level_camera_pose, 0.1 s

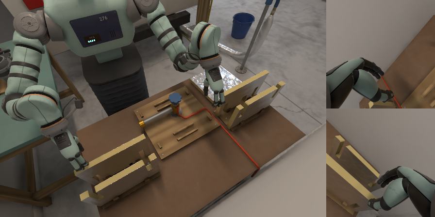R -284 500 181, -1 100 2, 45 2 -89, 40, tips 13 13 104, 18 66 105, 3 66 105. L 137 469 367, 0 100 0, -42 0 91, 40, tips 13 -13 104, 18 -65 105, 4 -66 105. Base. Camera 725, -5 81 58, 100 6 0
R429625295499600502545502411040t500500500i500500500m500500500 L534617342500600500458500591040t500500500i500500500m500500500 B500500500

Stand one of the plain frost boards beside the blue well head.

R441628290500600500546500411030t500501500i500498500m500499500 L546620346500600500457500590031t500499500i500502500m500501500
